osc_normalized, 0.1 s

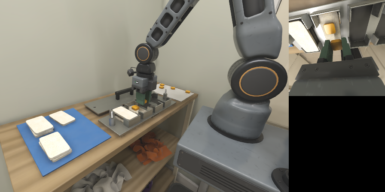R 388 48 932, 1 -1 -100, -9 -100 0, 27. Base. Camera 110 482 1164, 49 -78 -38, -83 -56 7

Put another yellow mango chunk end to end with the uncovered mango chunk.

[-0.005, 0.013, 0.004, 0.000, 0.000, 0.000, 0.45, 0.000, 0.000, 0.000]
